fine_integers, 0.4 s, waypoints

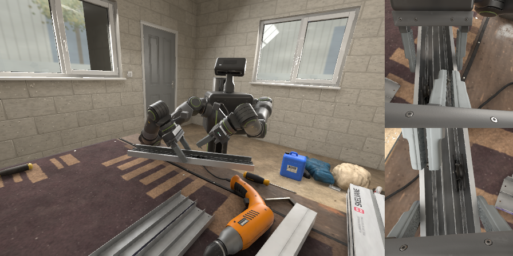R 539 -314 921, 17 54 -82, 95 -30 0, 76. L 539 -260 969, -32 -69 -65, -91 42 0, 6. Camera 1187 -378 1236, -95 12 -29, 12 99 4
53922,-31363,92134,-21787,-16002,-6743,7578,53863,-25960,96939,12618,-19771,5812,623

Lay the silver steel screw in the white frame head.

53910,-31400,92217,-21777,-15993,-6761,6574,53782,-25942,96796,12618,-19775,5810,0
